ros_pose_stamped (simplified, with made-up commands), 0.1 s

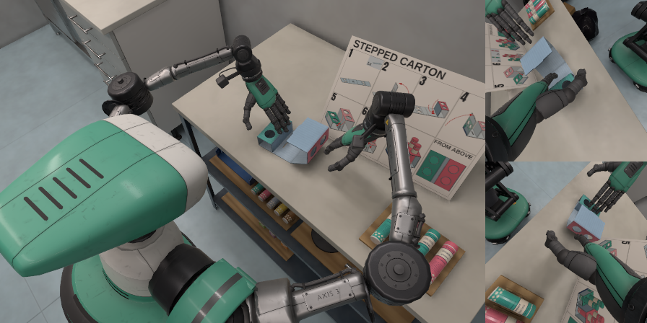R 577 -216 122, -2 -40 -91, 6 91 -41, 61, tips 90 72 72, 27 143 96, 5 153 102, -18 145 98, -38 123 85. L 583 143 79, -1 33 -95, -4 94 33, 61, tips 90 -72 73, 26 -143 96, 4 -153 102, -17 -145 98, -39 -125 83. Base. Camera 59 -368 878, 37 44 -82, 65 -75 -10
right_pose: {position: {x: 0.5773, y: -0.2158, z: 0.1216}, orientation: {x: -0.033, y: -0.978, z: 0.207, w: 0.006}}
right_gripper: {position: 0.0614}
right_thumb: {thumb_x: 0.0901, thumb_y: 0.0720, thumb_z: 0.0724}
right_index: {index_x: 0.0268, index_y: 0.1434, index_z: 0.0963}
right_middle: {middle_x: 0.0046, middle_y: 0.1534, middle_z: 0.1023}
right_ring: {ring_x: -0.0176, ring_y: 0.1450, ring_z: 0.0978}
right_little: {little_x: -0.0381, little_y: 0.1231, little_z: 0.0848}
left_pose: {position: {x: 0.5826, y: 0.1429, z: 0.0788}, orientation: {x: -0.020, y: 0.986, z: 0.166, w: 0.000}}
left_gripper: {position: 0.0613}
left_thumb: {thumb_x: 0.0902, thumb_y: -0.0719, thumb_z: 0.0725}
left_index: {index_x: 0.0263, index_y: -0.1434, index_z: 0.0963}
left_middle: {middle_x: 0.0041, middle_y: -0.1532, middle_z: 0.1024}
left_ring: {ring_x: -0.0173, ring_y: -0.1445, ring_z: 0.0976}
left_little: {little_x: -0.0387, little_y: -0.1248, little_z: 0.0833}
base: {forward: 0.0000, left: 0.0000, turn_left: 0.000}

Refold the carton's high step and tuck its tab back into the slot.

right_pose: {position: {x: 0.5816, y: -0.2060, z: 0.1209}, orientation: {x: -0.020, y: -0.978, z: 0.207, w: 0.003}}
right_gripper: {position: 0.0613}
right_thumb: {thumb_x: 0.0905, thumb_y: 0.0718, thumb_z: 0.0724}
right_index: {index_x: 0.0268, index_y: 0.1438, index_z: 0.0960}
right_middle: {middle_x: 0.0043, middle_y: 0.1529, middle_z: 0.1025}
right_ring: {ring_x: -0.0176, ring_y: 0.1450, ring_z: 0.0983}
right_little: {little_x: -0.0385, little_y: 0.1234, little_z: 0.0841}
left_pose: {position: {x: 0.5711, y: 0.1599, z: 0.0797}, orientation: {x: -0.052, y: 0.985, z: 0.164, w: -0.010}}
left_thumb: {thumb_x: 0.0902, thumb_y: -0.0720, thumb_z: 0.0725}
left_index: {index_x: 0.0264, index_y: -0.1433, index_z: 0.0964}
left_middle: {middle_x: 0.0042, middle_y: -0.1526, middle_z: 0.1030}
left_ring: {ring_x: -0.0176, ring_y: -0.1449, ring_z: 0.0974}
left_little: {little_x: -0.0387, little_y: -0.1249, little_z: 0.0834}
